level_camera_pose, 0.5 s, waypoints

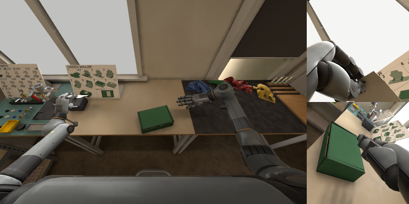R 263 586 408, -21 98 4, -97 -21 10, 28, tips 58 103 74, 33 143 97, 6 153 101, -22 144 97. L -517 514 438, -2 44 90, 0 90 -44, 0, tips 17 -42 123, 24 -53 124, 6 -55 124, -13 -52 120. Base. Head 0 52. Camera 1548, 0 79 61, 100 0 0
R566647352479598504403479510028t500500500i500500500m500500500r500500500 L371628359498544590500590456000t500500500i500500500m500500500r500500500 B500500500 E500500

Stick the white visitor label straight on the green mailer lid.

L403632356498544590500590456000t502490497i499508497m500504498r500501499
